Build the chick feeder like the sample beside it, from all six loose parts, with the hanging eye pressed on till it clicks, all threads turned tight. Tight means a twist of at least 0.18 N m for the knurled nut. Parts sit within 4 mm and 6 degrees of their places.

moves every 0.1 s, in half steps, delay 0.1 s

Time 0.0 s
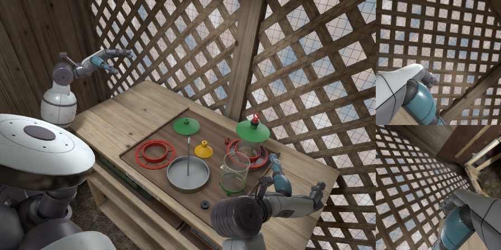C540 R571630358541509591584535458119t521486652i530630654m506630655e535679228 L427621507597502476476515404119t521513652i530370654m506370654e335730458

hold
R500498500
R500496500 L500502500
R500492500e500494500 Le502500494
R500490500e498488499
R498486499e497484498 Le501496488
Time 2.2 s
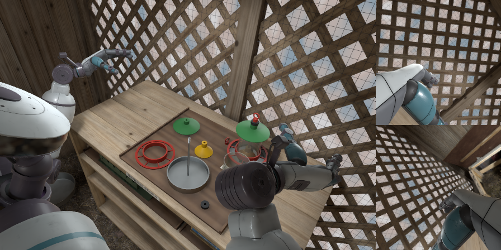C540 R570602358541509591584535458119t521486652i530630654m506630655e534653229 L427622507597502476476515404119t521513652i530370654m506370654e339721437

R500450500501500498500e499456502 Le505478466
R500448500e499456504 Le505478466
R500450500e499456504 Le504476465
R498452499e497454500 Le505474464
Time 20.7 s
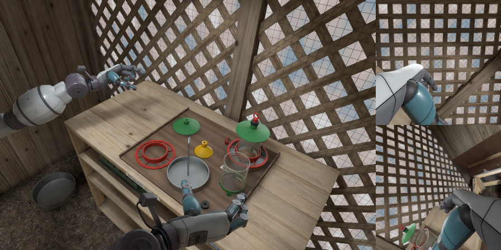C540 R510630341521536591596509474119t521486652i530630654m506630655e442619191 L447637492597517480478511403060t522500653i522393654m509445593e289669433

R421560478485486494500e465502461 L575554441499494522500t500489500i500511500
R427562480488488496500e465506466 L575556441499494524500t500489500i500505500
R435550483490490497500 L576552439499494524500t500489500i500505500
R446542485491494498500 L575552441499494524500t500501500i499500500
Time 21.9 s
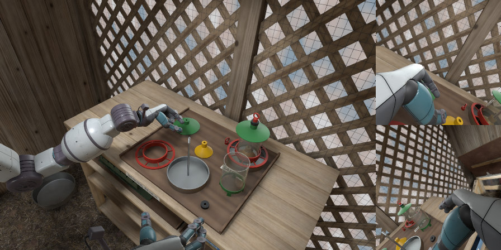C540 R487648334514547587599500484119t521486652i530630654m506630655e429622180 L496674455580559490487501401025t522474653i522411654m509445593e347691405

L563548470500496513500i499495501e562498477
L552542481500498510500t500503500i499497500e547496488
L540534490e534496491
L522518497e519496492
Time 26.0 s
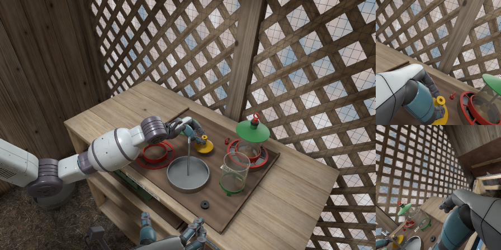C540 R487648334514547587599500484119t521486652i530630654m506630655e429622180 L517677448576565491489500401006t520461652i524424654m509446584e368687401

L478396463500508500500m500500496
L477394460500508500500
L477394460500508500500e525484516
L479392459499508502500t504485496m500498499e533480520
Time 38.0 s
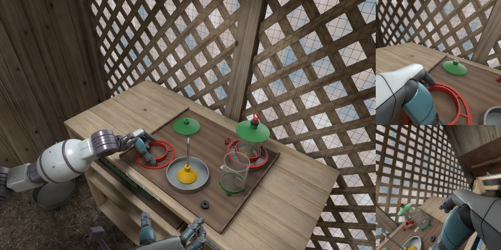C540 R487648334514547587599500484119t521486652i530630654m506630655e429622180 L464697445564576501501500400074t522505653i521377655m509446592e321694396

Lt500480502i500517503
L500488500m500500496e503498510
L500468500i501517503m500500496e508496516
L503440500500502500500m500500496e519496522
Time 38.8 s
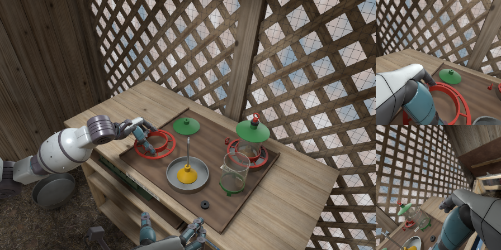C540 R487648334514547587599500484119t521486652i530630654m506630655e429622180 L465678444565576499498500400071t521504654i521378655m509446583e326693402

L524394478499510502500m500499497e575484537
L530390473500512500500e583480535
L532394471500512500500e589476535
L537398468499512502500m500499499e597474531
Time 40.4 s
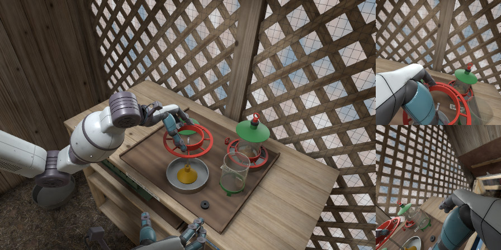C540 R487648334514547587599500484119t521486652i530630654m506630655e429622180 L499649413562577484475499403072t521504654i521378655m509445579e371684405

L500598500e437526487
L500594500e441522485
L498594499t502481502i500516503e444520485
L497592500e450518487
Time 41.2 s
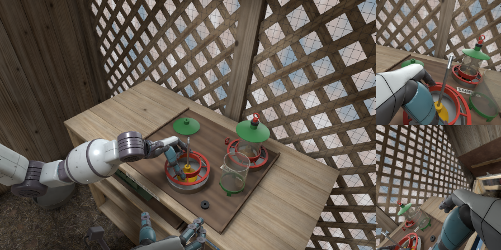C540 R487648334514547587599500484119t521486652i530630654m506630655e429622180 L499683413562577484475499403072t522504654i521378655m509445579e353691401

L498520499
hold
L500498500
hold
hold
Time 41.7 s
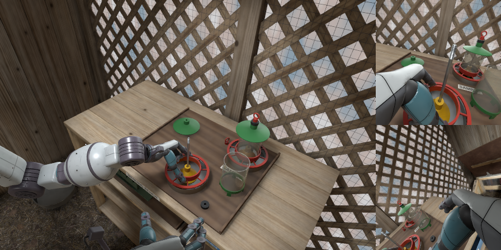C540 R487648334514547587599500484119t521486652i530630654m506630655e429622180 L499686413562577484475500403072t522504654i521378655m509445579e351692400

hold
L500500500
L501502498
L501506498t500481502
L500508500
L500510500
L500512500
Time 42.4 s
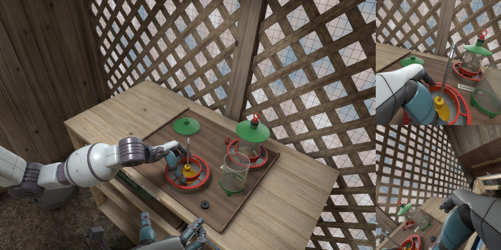C540 R487648334514547587599500484119t521486652i530630654m506630655e429622180 L499687413562577484475499403072t522504654i521378655m509445579e351692400

L500512500
L500510500
L500506500
hold
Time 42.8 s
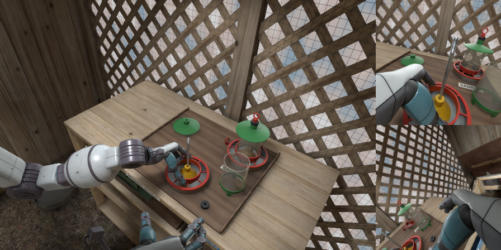C540 R487648334514547587599500484119t521486652i530630654m506630655e429622180 L499689413562577484475499403072t522504654i521378655m509445579e350692399

hold
L500500500
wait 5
Lt500488501i501511502
Lt500497501i500502501
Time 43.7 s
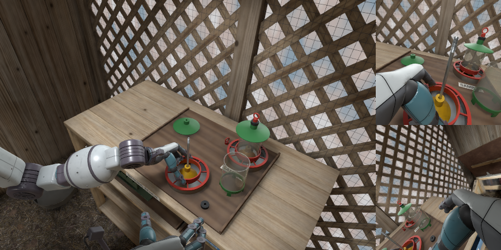C540 R487648334514547587599500484119t521486652i530630654m506630655e429622180 L499690413562577484475500403072t522504654i521378655m509445579e350692399

Lt500501500i500499500
L500498500
Li500499500
Lt500501500
Lt500503500i500498499
Lt500508498i500496498m500501505
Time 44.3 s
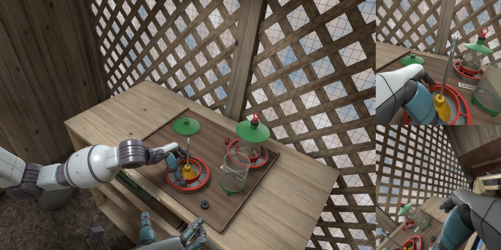C540 R487648334514547587599500484119t521486652i530630654m506630655e429622180 L499689413562577484475499403076t521507653i521375654m509445579e350692399

Lt500507498i500494498m500502509
R500500500 Lt500504499i501492498m500502509
Li501494498m500500508
Li500498499m500499505
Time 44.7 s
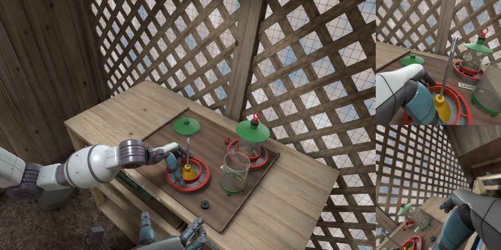C540 R487648334514547587599500484119t521486652i530630654m506630655e429622180 L499689413562577484475499403085t521514652i522370653m509447589e350692399

Li500501500
Lm500499502
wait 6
L500498500
hold
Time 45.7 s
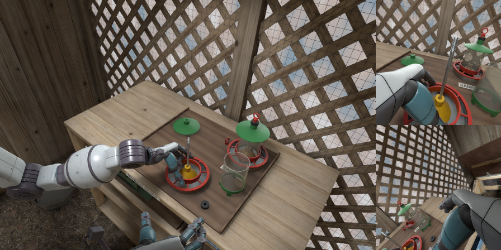C540 R487648334514547587599500484119t521486652i530630654m506630655e429622180 L499689413562577484475499403085t521514652i522371653m509445593e350692399

L496494502
L482480504
L471458508500502500500
L470430513
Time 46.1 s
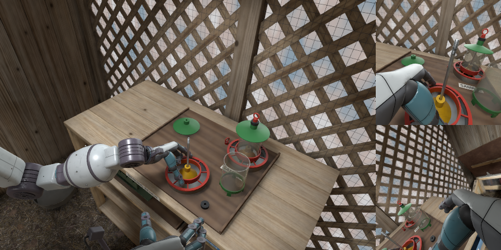C540 R488648334514547587599500484119t521486652i530630654m506630655e429622180 L497686413562577484475500403085t521514652i522371653m509445593e349692400

L479410514499504502500e520486533
L499398512499504502500e545478537
L519396512500504500500e566474532
L536398509500504500500e582470527
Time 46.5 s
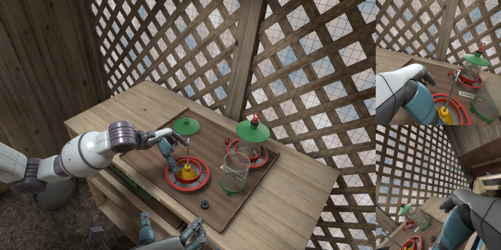C540 R487648334514547587599500484119t521486652i530630654m506630655e429622180 L493671416562577482473499404085t521514652i522371653m509445593e353690405

L547406508500506500500
L560414503500506500500
L574434495500506500500
L586464482
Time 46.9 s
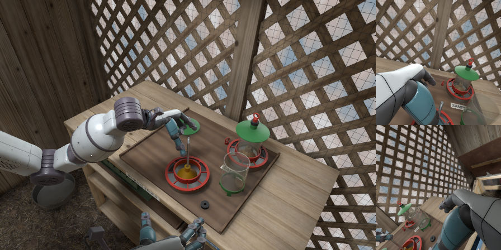C540 R487648334514547587599500484119t521486652i530630654m506630655e429622180 L502651417561577480470499405085t521514652i522371653m509445593e371683409

L593490473500504500500e573470483
L596512462500504500500e561476479
L589524462501504498500
L578538463
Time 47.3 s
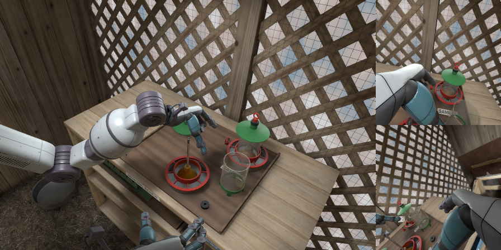C540 R487648334514547587599500484119t521486652i530630654m506630655e429622180 L521647412560577478467499406085t522514652i522371653m509445593e387676406

L563540473500502497500e524492481
L547540478e511490506
L531536488e502488524
L515524494e498494519
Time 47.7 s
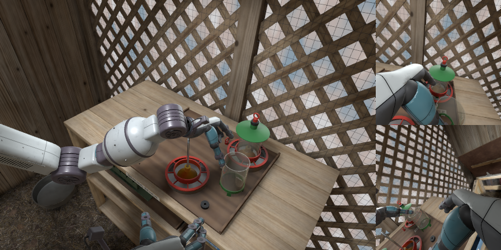C540 R487648334514547587599500484119t521486652i530630654m506630655e429622180 L535655405560577477465499406085t522514652i522371653m509445593e393673405

hold
hold
hold
hold
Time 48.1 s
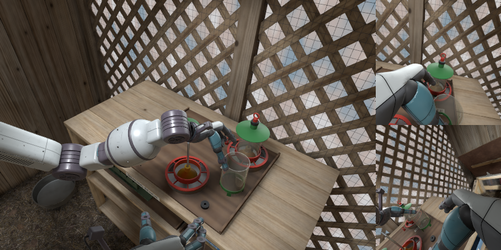C540 R487648334514547587599500484119t521486652i530630654m506630655e429622180 L537657405560576477465499406085t522514652i522371653m509445593e393673406

hold
hold
hold
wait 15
L510512497
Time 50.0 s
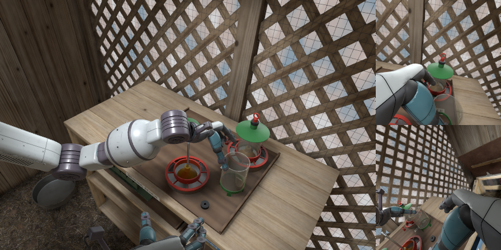C540 R487648334514547587599500484119t521486652i530630654m506630655e429622180 L537657405560576477465499406085t522514652i522371653m509445593e393673406

L519524494503500500500
L524532491
L526530489
L522526491
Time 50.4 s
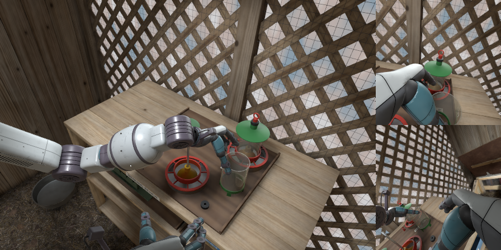C540 R487648334514547587599500484119t521486652i530630654m506630655e429622180 L540662404560577478465500406085t522514652i522371653m509445593e394673404

L516522492
hold
L503504500
hold
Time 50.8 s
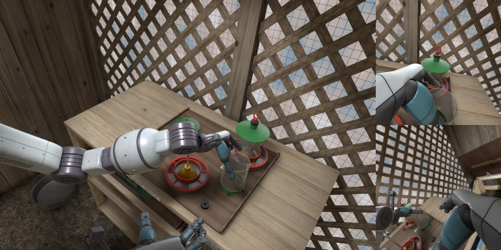C540 R487648334514547587599500484119t521486652i530630654m506630655e429622180 L543665402560577478465500406085t522514652i522371653m509445593e395673402

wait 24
Lt500498501i500509502
Lt500496501i500512502
Lt500496501i499511501
Lt500494501i499507500
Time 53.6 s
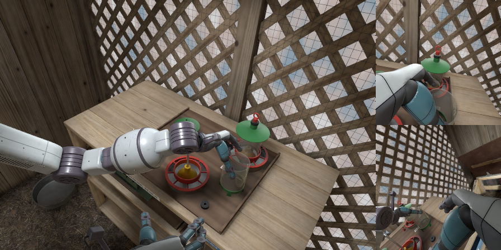C540 R487648334514547587599500484119t521486652i530630654m506630655e429622180 L543665403560577478465500406080t521512652i522379654m509445593e395673402

Lt500494500i500506500
Lt500496500i500507500
Lt500503499i500507500
Li500506500
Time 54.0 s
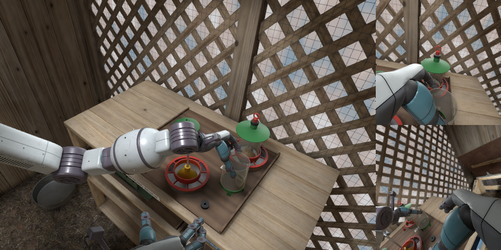C540 R487648334514547587599500484119t521486652i530630654m506630655e429622180 L543665402560577478465500406067t522505653i521389654m509445593e395673402

Li500507501
Li500506500
Lt500495501i500503500
Lt500489502i501507500m500500498
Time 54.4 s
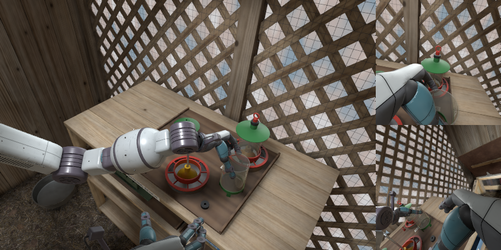C540 R487648334514547587599500484119t521486652i530630654m506630655e429622180 L543666403560577478465500406069t521510653i521396655m509445593e395673402

Lt500482503i501513500m500501496
Lt500481503i502518499
L500496500m500500496
L500478500t501482502i502519498m500500496
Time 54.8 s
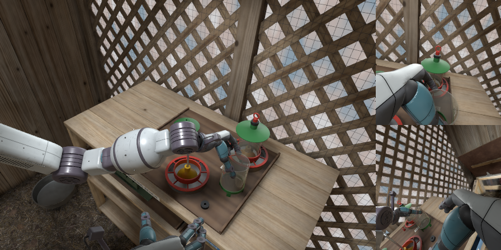C540 R487648334514547587599500484119t521486652i530630654m506630655e429622180 L543665402560577478465500406065t521506654i521396655m509446589e395673402

L497452500500502500500m500500496
L490424503m500500496e518478519
L478408506500504500500
L467398510500506500500i502518499m500500496
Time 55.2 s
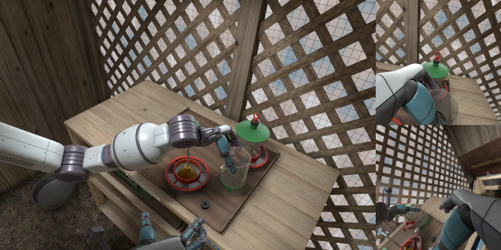C540 R488648334514547587599500484119t521486652i530630654m506630655e429622180 L542655403560577477464500407065t521506653i521397654m509446584e398669405

L456398512499506502500
L453396512499506502500m500500497e513474532
L452396514499508502500m500499498
L452398514499508502500
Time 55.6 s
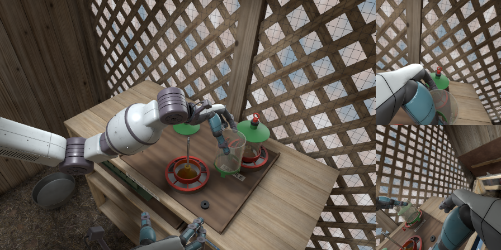C540 R487648334514547587599500484119t521486652i530630654m506630655e429622180 L534636405560576475461500408064t521506653i522397655m509446581e400666409

L451398515500508500500
L447400517500508500500e517464533
L442404521499506502500e514464538
L431416525499506502500
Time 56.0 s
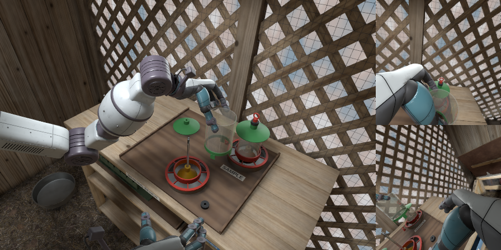C540 R487648334514547587599500484119t521486652i530630654m506630655e429622180 L524615408558576472456500410065t521506653i522397655m509445579e403660415

L424432528499506502500
L421462528500506503500
L425492526502504501500
L444526521500504500500
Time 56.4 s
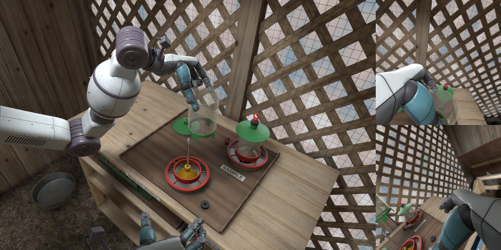C540 R487648334514547587599500484119t521486652i530630654m506630655e429622180 L509601413557576469453500412065t521506653i522397655m509445579e402656422

L466550512
L485572506499502502500
L496586499e439546494
L500592500
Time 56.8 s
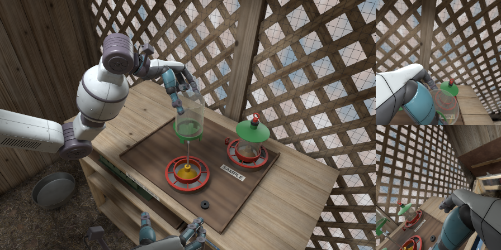C540 R487648334514547587599500484119t521486652i530630654m506630655e429622180 L501610416556576468451500413065t521506653i522397655m509445579e391664423

L500592500
L498594499
L498594499
L498586499
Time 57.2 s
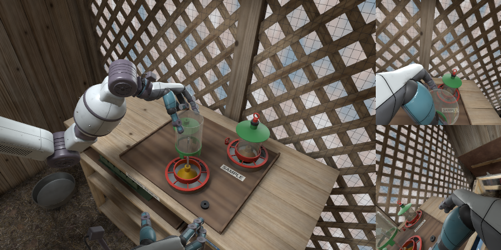C540 R487648334514547587599500484119t521486652i530630654m506630655e429622180 L501630416556577468451499413065t521506653i522397655m509445579e379674421

L500576500e450528490
L500560500e460520493
L499546502e471514496
L498522499
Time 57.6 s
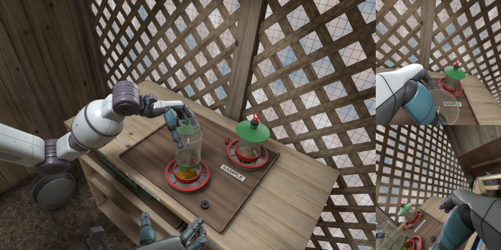C540 R487648334514547587599500484119t521486652i530630654m506630655e429622180 L501647416556577468451499413065t521506653i522397655m509445579e367680417

hold
hold
L500500500
hold
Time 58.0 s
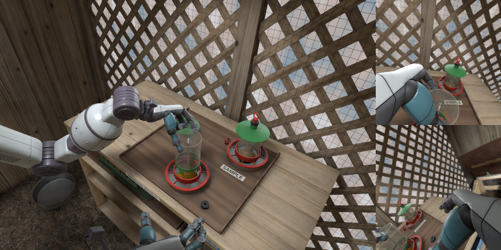C540 R487648334514547587599500484119t521486652i530630654m506630655e429622180 L500649416556577468451500413065t521506653i522397655m509445579e366681417

L498500499
L500502497
L500506497t502482503m500499499
L498510499
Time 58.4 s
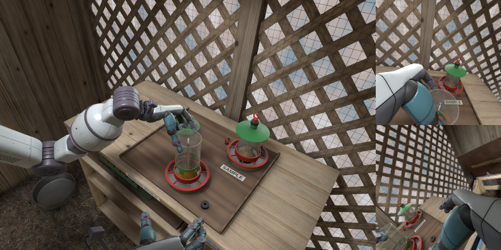C540 R487648334514547587599500484119t521486652i530630654m506630655e429622180 L500649416556577468451499413065t521506653i522397655m509445579e366681417

L500510500
L500510500
L500512500
L500512500
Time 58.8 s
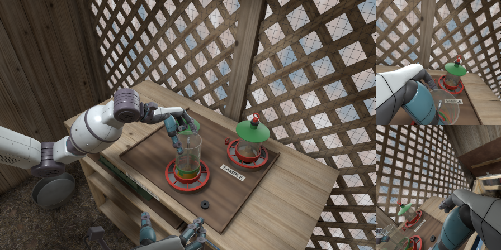C540 R487648334514547587599500484119t521486652i530630654m506630655e429622180 L500651415556577468451499413066t522506654i522396655m509444578e365682416

L500512500
L500510500
L500512500
L500512500
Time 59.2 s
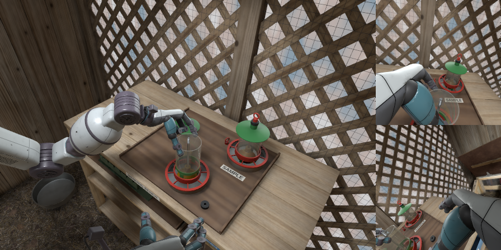C540 R487648334514547587599500484119t521486652i530630654m506630655e429622180 L500654415556577468451499413066t522506654i522396655m509444578e364682416

L500512500
L499510502
L499510502
L498510499
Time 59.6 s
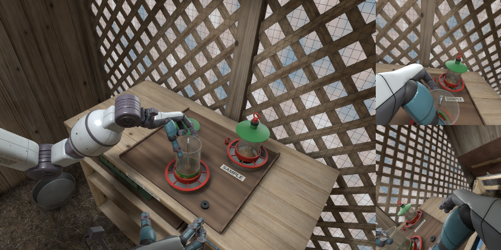C540 R487648334514547587599500484119t521486652i530630654m506630655e429622180 L500656415556577468451499413066t522506654i522396655m509444578e362683415

L498512499
L500512500
L500512500
L500510500
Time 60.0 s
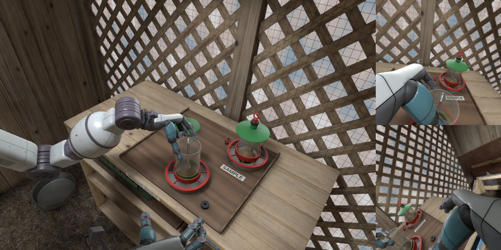C540 R487648334514547587599500484119t521486652i530630654m506630655e429622180 L500659415556577468451499413066t522506654i522396655m509444578e361684415

L500510500
L500510500
L500510500t500483502
L498512499
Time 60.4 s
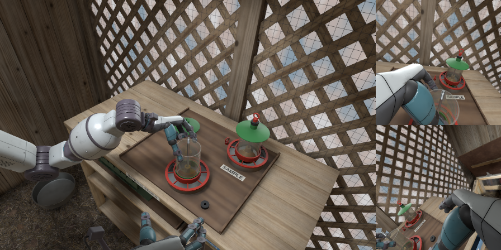C540 R487648334514547587599500484119t521486652i530630654m506630655e429622180 L500661415556577468451500413066t522506654i522396655m509444578e360685414

L498512499
L500512500
L500510500
L500510500
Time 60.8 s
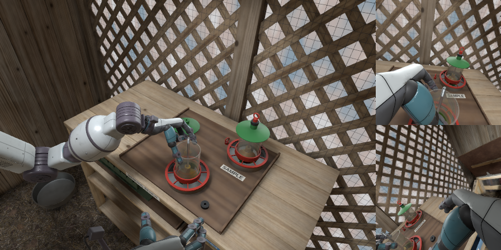C540 R487648334514547587599500484119t521486652i530630654m506630655e429622180 L500663415556577468451500413066t522506653i522397655m509444578e358685413

hold
L500502500
hold
hold
